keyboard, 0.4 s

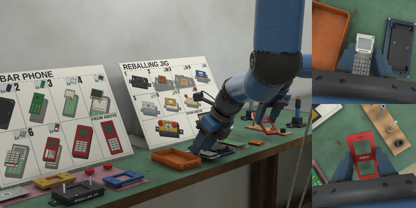R 376 339 1528, -16 87 47, 95 0 32, 47. L 130 374 1290, -38 84 40, 73 1 68, 38. Base. Camera 406, 0 18 98, 100 0 0

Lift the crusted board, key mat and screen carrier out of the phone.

R> x11 L> f12 x11
